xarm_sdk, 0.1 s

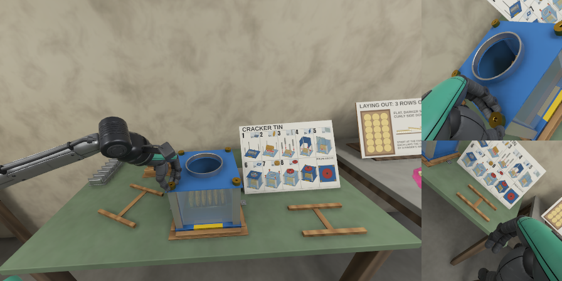R 370 -369 241, 0 1 -100, 86 50 1, 31, tips 15 24 124, 23 70 125, 7 70 125, -10 40 66, -22 39 59. L 431 301 210, -1 0 -100, -100 -2 1, 17, tips 16 -27 124, 24 -59 125, 6 -58 125, -9 -40 59, -21 -39 54. Base. Head 23 17. Camera 161 37 513, 82 38 -43, 39 -92 -6
right.set_servo_cartesian([370.4, -369.3, 241.0, 179.5, -0.6, 120.3])
right.set_gripper_position(271)
right.move_thumb(15.1, 24.3, 124.4)
right.move_index(23.5, 70.0, 125.1)
right.move_middle(6.5, 69.9, 125.3)
right.move_ring(-9.9, 39.9, 65.9)
right.move_little(-21.8, 38.8, 59.1)
left.set_servo_cartesian([431.3, 300.8, 210.5, 179.5, 0.3, -88.6])
left.set_gripper_position(147)
left.move_thumb(15.9, -27.1, 123.8)
left.move_index(24.3, -59.0, 125.2)
left.move_middle(5.8, -58.3, 124.9)
left.move_ring(-9.5, -40.1, 59.3)
left.move_little(-20.9, -39.4, 53.7)
base.move(0.0, 0.0, 0.0)
head.move(23.2, 17.1)

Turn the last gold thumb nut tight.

right.set_servo_cartesian([370.2, -369.4, 241.2, 179.5, -0.6, 120.3])
right.move_thumb(15.2, 24.2, 124.4)
right.move_ring(-9.9, 39.9, 66.1)
right.move_little(-21.3, 38.9, 58.6)
left.set_servo_cartesian([430.6, 300.3, 210.1, 179.7, -0.1, -117.6])
left.set_gripper_position(14)
left.move_thumb(16.8, -48.8, 116.8)
left.move_index(21.8, -47.1, 120.7)
left.move_middle(6.0, -46.9, 119.3)
left.move_ring(-9.5, -41.2, 57.2)
left.move_little(-20.6, -39.8, 52.3)
base.move(-0.1, 0.1, 0.0)
